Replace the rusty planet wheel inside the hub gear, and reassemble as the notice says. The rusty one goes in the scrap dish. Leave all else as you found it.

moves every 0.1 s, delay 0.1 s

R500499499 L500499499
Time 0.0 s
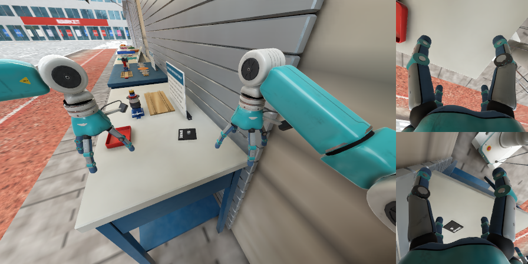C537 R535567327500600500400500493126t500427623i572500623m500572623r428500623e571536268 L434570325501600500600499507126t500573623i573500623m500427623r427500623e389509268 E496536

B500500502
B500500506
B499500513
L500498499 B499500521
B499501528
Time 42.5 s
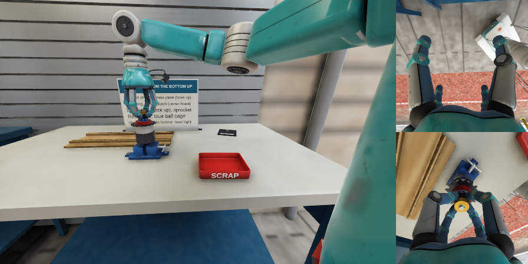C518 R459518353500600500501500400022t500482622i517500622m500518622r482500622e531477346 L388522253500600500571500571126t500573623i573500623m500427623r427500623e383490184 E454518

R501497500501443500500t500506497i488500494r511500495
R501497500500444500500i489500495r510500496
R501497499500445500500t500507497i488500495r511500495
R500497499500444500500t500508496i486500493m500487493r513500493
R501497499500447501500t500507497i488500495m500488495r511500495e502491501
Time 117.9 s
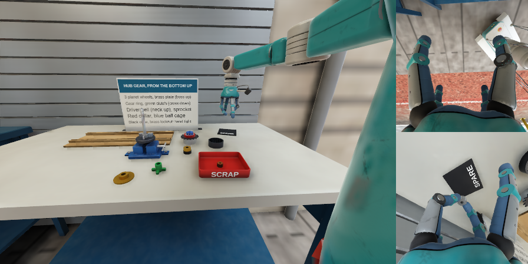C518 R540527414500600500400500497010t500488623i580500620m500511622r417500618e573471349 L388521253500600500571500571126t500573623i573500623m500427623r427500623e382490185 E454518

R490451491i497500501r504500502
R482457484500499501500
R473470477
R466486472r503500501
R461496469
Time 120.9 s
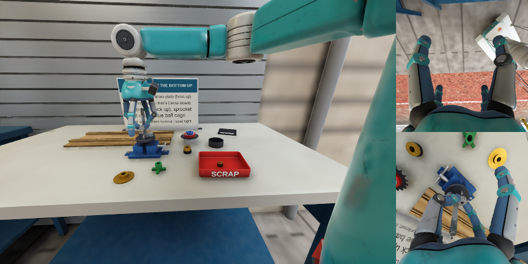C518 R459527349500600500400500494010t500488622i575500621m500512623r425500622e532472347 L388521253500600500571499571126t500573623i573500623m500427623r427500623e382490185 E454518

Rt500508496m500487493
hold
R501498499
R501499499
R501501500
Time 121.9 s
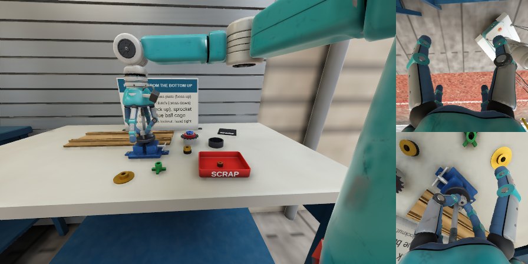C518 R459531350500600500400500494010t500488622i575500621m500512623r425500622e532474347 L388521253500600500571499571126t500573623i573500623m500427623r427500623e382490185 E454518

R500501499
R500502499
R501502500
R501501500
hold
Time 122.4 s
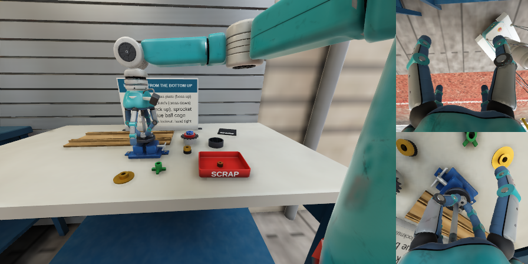C518 R459533349500600500400500494010t500488622i575500621m500512623r425500622e532475347 L388521253500600500571499571126t500573623i573500623m500427623r427500623e382490185 E454518

hold
R501498499t500506497m500490495
R501497499t500502499m500497498
Rt500499500m500501500
R501496499t500498500m500502500
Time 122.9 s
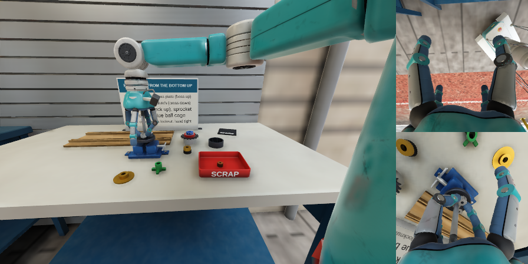C518 R459533350500600500400500494011t500488622i575500621m500513623r425500622e532475347 L388521253500600500571499571126t500573623i573500623m500427623r427500623e382490185 E454518

R501490499t500497500m500503500
R500481499t500496500m500504500
R500471499t500496500i509500495m500505500r490500494
R501464500i515500492r487500493
R501463500t500498501i514500492m500502500r486500492
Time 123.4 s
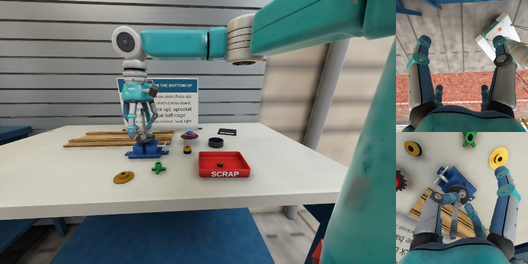C518 R459526349500600500400500494020t500483622i576500621m500517623r423500622e532472347 L388521253500600500571500571126t500573623i573500623m500427623r427500623e382490185 E454518

R500465499i509500494r488500492
R500472499i508500494r493500494
R501479499e497486498
R501489499r497500497e499493499
Ri503500498e499499500
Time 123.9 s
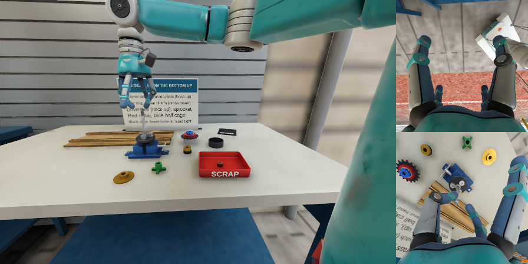C518 R459510349500600500400500494024t500481623i594500611m500519623r408500612e532464346 L388521253500600500571500571126t500573623i573500623m500427623r427500623e382490185 E454518

Rr496500497
hold
hold
Rr497500497
Rt500497501i499500500m500503501r499500499
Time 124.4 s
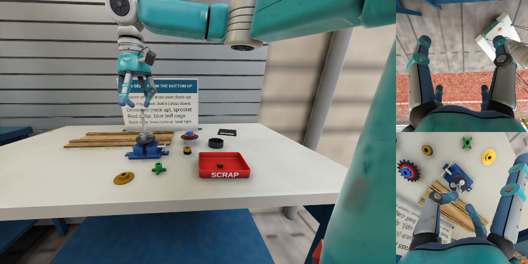C518 R459510349500600500400500494024t500481623i596500609m500519623r406500611e532464346 L388521253500600500571500571126t500573623i573500623m500427623r427500623e382490185 E454518

Rt500484504i494500504m500516504r504500503
Rt500465504i486500509m500535504r512500508
Rt500458500i482500510m500546500r517500510
R501498500t500464496i485500508m500540496r515500508
Rt500477495i491500504r508500503
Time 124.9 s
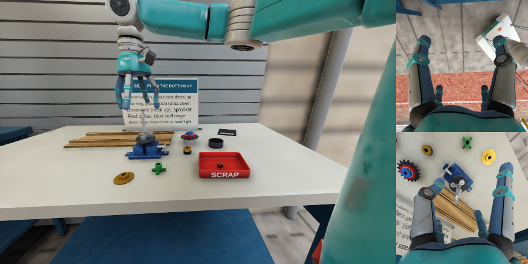C518 R459510349500600500400500494098t500444627i579500621m500556628r422500622e532464346 L388521253500600500571499571126t500573623i573500623m500427623r427500623e382490185 E454518

Rr502500500
Rr499500498
Ri499500500r497500497
Rt500501500i498500500m500500499r497500497
R500498496500499500500t500512500i490500500m500491500r506500497
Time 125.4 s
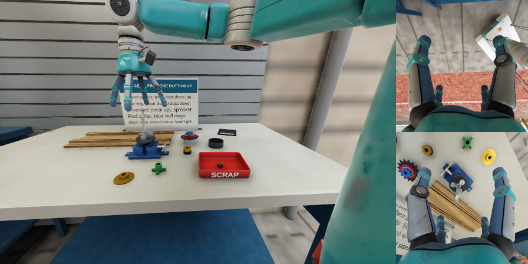C518 R459510350500600500400500494126t500427623i573500623m500572623r430500626e532464346 L388521253500600500571499571126t500573623i573500623m500427623r427500623e382490185 E454518

R500497491500497500500t500513500i489500500m500488500r509500498
R499496486500495500500t500511500i490500500m500489500r509500499
R499496485500494500500t500507499i490500499m500490499r510500499
R498497482500492500500t500505500i490500500m500489500r511500500
R498498479500491500500t500505500i490500500m500489500r512500500
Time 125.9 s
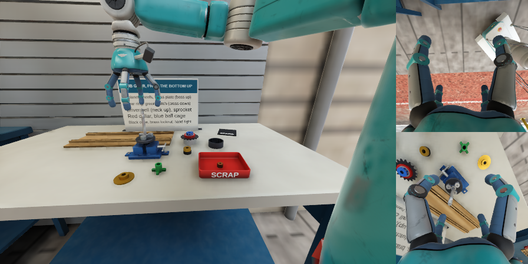C518 R459509344500600500401500486101t500443623i557500624m500557623r443500623e531464346 L388521253500600500571500571126t500573623i573500623m500427623r427500623e382490185 E454518

R498499476500491500500t500505500i489500500m500488500r512500500
R498501476500490500500t500506500i489500500m500489500r512500500
R498504477500490500500t500507500i489500500m500488500r512500500
R498507478500490500500t500508500i488500500m500488500r512500500
R498510479500490500500t500509500i488500500m500488500r512500500
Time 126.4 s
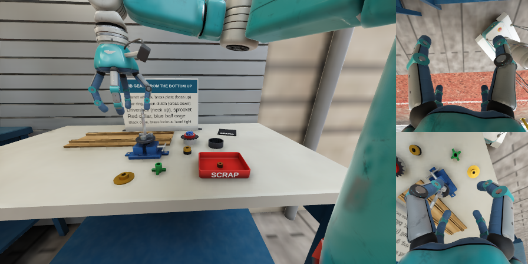C518 R457511332500600500405500468075t500452623i542500624m500541623r460500623e529464345 L388521253500600500571500571126t500573623i573500623m500427623r427500623e382490185 E454518

R498513482500490500500t500509500i487500500m500488500r512500500
R499516485500490500500t500512500i487500500m500487500r512500500
R500519488500490500500t500512500i488500500m500492500r508500500e496508499
R500521491500490500500t500512500i494500500m500494500r506500500e496507499
R500522493500490500500t500512500i495500500m500496500r504500500e496511499
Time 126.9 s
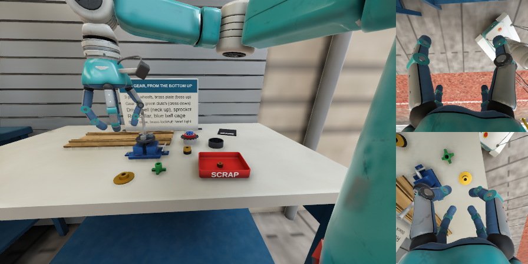C518 R456519324500600500413500451043t500468623i525500624m500525624r475500623e526468344 L388521253500600500571499571126t500573623i573500623m500427623r427500623e382490185 E454518

R500522494500490500500t500503499i494500498m500494498r506500498
R500522495500490500500t500505498i489500496m500489496r511500496
R501523497500490500500t500501499i498500499m500498499r502500499
R501523498500490500500t500505499i496500499m500496499r504500499
R501522498500491500500t500507498i494500497m500494497r506500497
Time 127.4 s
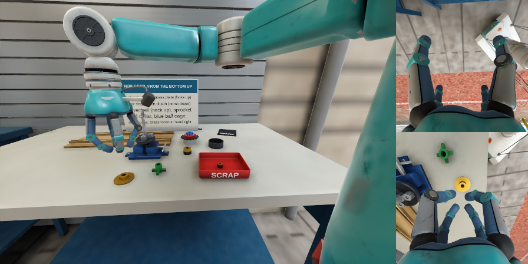C518 R456533322500600500424500435027t500477622i517500622m500517621r483500621e525475344 L388521253500600500571500571126t500573623i573500623m500427623r427500623e383490185 E454518

R500521499500491500500t500498501i503500501m500503501r497500501
R500519499500492500500t500501500i499500500m500499500r501500500
R501515500500493501500t500498502i507500503m500507503r493500503
R501511500500495501500
R501510500500495500500
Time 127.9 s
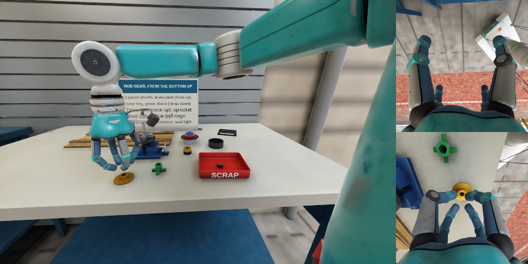C518 R456544321500600500434500425025t500479622i517500622m500518622r482500622e525481344 L388521253500600500571499571126t500573623i573500623m500427623r427500623e383490185 E454518

R500507499
hold
Ri501500500
hold
hold
R501501500
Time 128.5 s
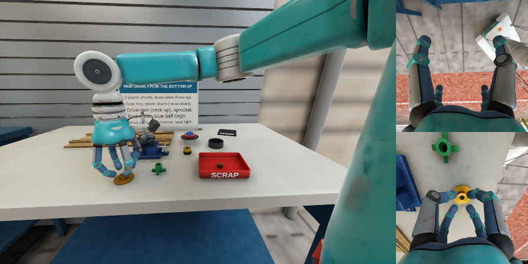C518 R456546321500600500437500422029t500478623i521500623m500521623r479500623e524483343 L388521253500600500571499571126t500573623i573500623m500427623r427500623e382490185 E454518

R501506500
R501508499
R500507499
R500504500
R501501500
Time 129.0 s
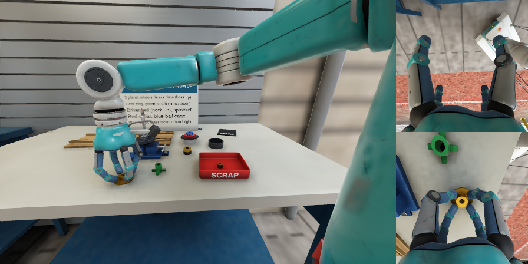C518 R456550321501600500437500422029t500478623i521500623m500521623r479500623e524485343 L388521253500600500571499571126t500573623i573500623m500427623r427500623e382490185 E454518

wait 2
Rt500501500i499500500m500499500
Rt500505500i495500500m500495500r504500500
hold
Rt500499500i495500500m500495500r504500500
Ri496500500m500500499r505500500
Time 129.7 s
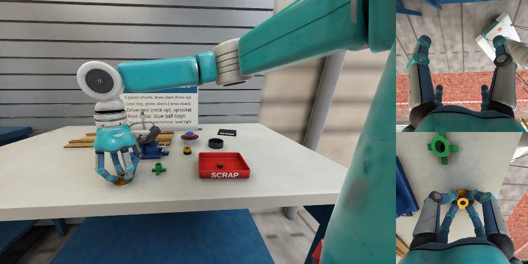C518 R456550321500600500437500422022t500482623i517500623m500518623r482500623e524486343 L388521253500600500571499571126t500573623i573500623m500427623r427500623e382490185 E454518

Rt500504498i495500498m500495498r504500498
Rt500510496i491500495m500490495r509500495
Rt500513495i486500492m500486493r513500492
Rm500487493r513500493
hold
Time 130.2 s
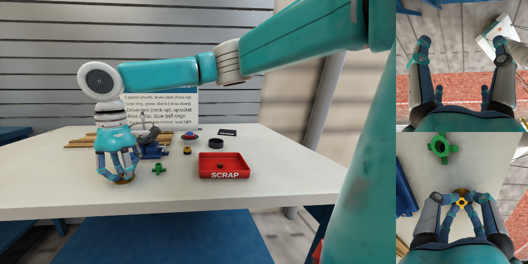C518 R456550321501600500437500423016t500485622i514500622m500514622r485500622e524486343 L388521253500600500571499571126t500573623i573500623m500427623r427500623e382490185 E454518

R500497499r512500494
R500490499m500488494
R501480499
R501468500e501480503
R500458499
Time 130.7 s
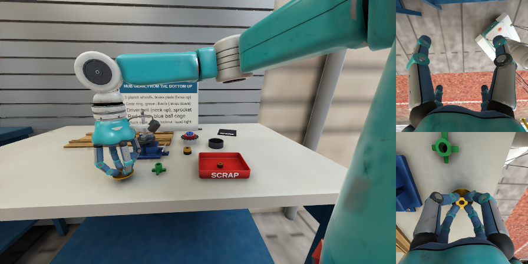C518 R456545321500600500437500423015t500485622i514500622m500514622r485500622e524484343 L388521253500600500571499571126t500573623i573500623m500427623r427500623e382490185 E454518

R500450500
R501447501
R501447504500499500500
R501447507
R502454515
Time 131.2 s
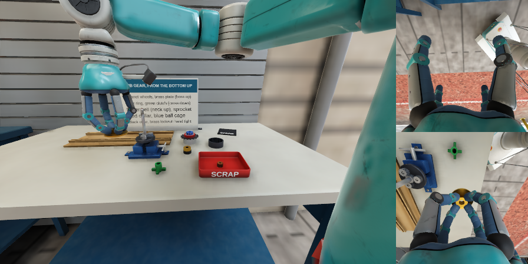C518 R456518323500600500437500422015t500485622i514500622m500514622r485500622e525469344 L388521253500600500571499571126t500573623i573500623m500427623r427500623e382490185 E454518

R503462525
R505475536
R506489544e511493503
R506499547
R505503544
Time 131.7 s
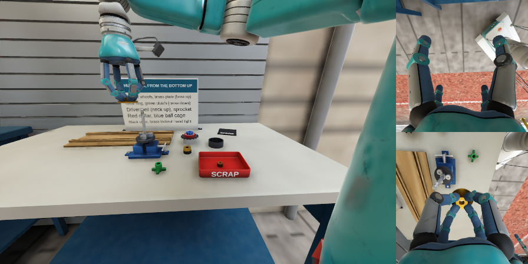C518 R458505341501600500437500422015t500485622i514500622m500514622r485500622e529461345 L388521253500600500571499571126t500573623i573500623m500427623r427500623e382490185 E454518

R504507534
R503510521
R502509509
hold
Ri487501494r511501495
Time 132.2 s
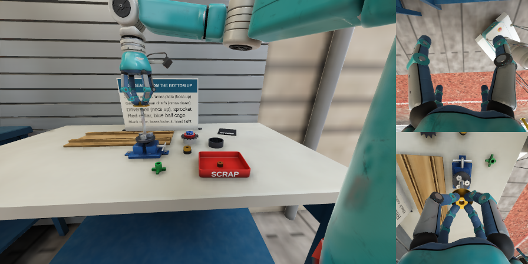C518 R459509354501600500437500422015t500485622i514500622m500514622r485500622e531464346 L388521253500600500571499571126t500573623i573500623m500427623r427500623e382490185 E454518

R500498499
hold
hold
R501499498
R501500497500500501500t500509496i488501493r512501494
R500501498
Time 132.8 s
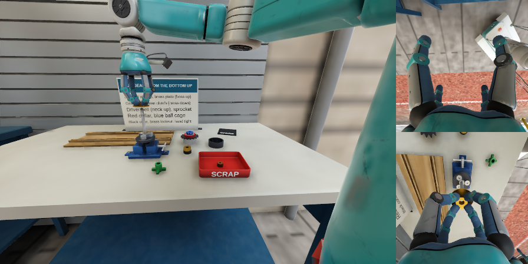C518 R459509353501600500437500422016t500485622i514500622m500514622r485500622e531464346 L388521253500600500571499571126t500573623i573500623m500427623r427500623e382490185 E454518

R500502499
R501503499i488501493r512501494
R501503499i488501494r512501494
R501503499i488501494r512501494
R500503499i488501494r512501494
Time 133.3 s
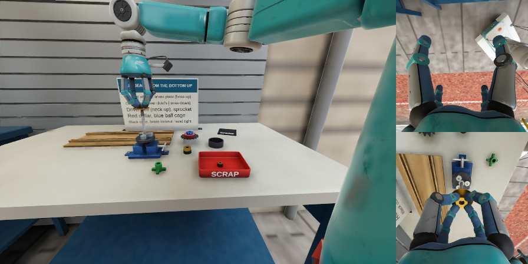C518 R459511353500600500437500422015t500485622i514500622m500514622r485500622e531465346 L388521253500600500571500571126t500573623i573500623m500427623r427500623e382490185 E454518

R500501499i488501494r512501494
Ri488502494r512502494
Rt500509495i488502494r511502494
Ri488502494r511502494
Ri488502494r511502494
